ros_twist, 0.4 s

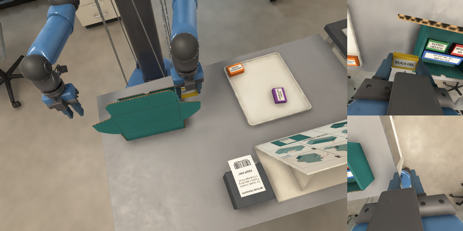R 435 -271 112, 14 1 -99, 1 -100 0, 28. L 452 140 117, 0 1 -100, 2 -100 -1, 58. Base. Camera 862 73 805, -43 0 -90, 19 98 -10

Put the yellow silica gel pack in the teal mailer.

right_twist: {linear: {x: 0.000, y: 0.000, z: 0.000}, angular: {x: 0.00, y: 0.00, z: 0.00}}
right_gripper: {position: 0.028}
left_twist: {linear: {x: 0.051, y: -0.215, z: -0.015}, angular: {x: -0.01, y: 0.01, z: -0.04}}
left_gripper: {position: 0.052}
cmd_vel: {linear: {x: 0.000, y: 0.000}, angular: {z: 0.000}}
